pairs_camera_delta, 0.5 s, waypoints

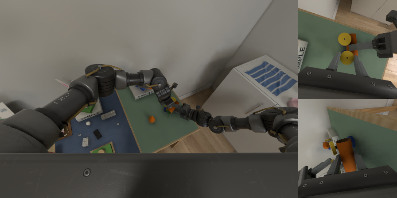R 172 58 819, -69 -27 68, 34 71 62, 40. L 127 30 774, 30 35 89, 49 74 -46, 41. Base. Head 0 58. Camera 769, 0 -52 -85

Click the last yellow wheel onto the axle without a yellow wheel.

R: position x=+0 y=-1 z=-1 rotation rx=-0.5 ry=+0.3 rz=+0.4 grip=-1 | L: position x=+0 y=+1 z=+0 rotation rx=-0.9 ry=+0.3 rz=+0.4 grip=-8 | base forward=+0 left=+0 turn_left=-0.1
